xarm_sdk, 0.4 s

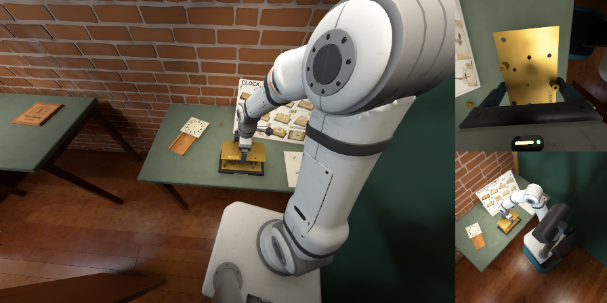R 392 205 128, 0 0 -100, -98 -19 0, 105. Base. Camera -8 169 708, 53 15 -83, 27 -96 0
arm.set_servo_cartesian([392.1, 205.0, 128.5, 179.7, 0.0, -78.9])
arm.set_gripper_position(811)
base.move(0.0, 0.0, 0.0)

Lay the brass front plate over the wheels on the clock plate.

arm.set_servo_cartesian([390.8, 205.8, 125.8, 179.8, 0.0, -79.0])
arm.set_gripper_position(733)
